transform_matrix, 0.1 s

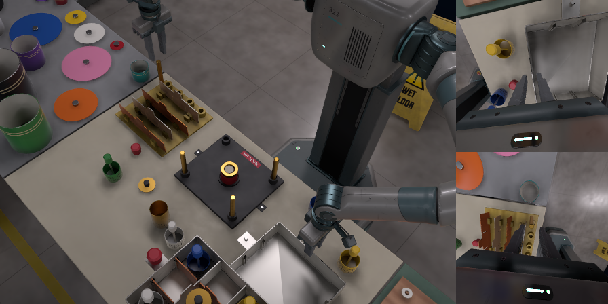R 408 -553 972, 0 0 -100, -100 0 0, 40. L 554 286 909, 0 0 -100, 100 -4 0, 27. Base. Camera 1089 481 2111, -40 -40 -82, -71 70 1
right matrix: 0.001 -1.000 -0.002 0.408 -1.000 -0.001 0.004 -0.553 -0.004 0.002 -1.000 0.972; gripper: 0.040
left matrix: 0.036 0.999 -0.003 0.554 0.999 -0.036 -0.002 0.286 -0.002 -0.002 -1.000 0.909; gripper: 0.027
base: 0.000 0.000 0.000

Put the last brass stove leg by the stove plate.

right matrix: 0.001 -1.000 -0.002 0.409 -1.000 -0.001 0.003 -0.553 -0.003 0.002 -1.000 0.957
left matrix: 0.036 0.999 -0.003 0.554 0.999 -0.036 -0.003 0.286 -0.003 -0.002 -1.000 0.909
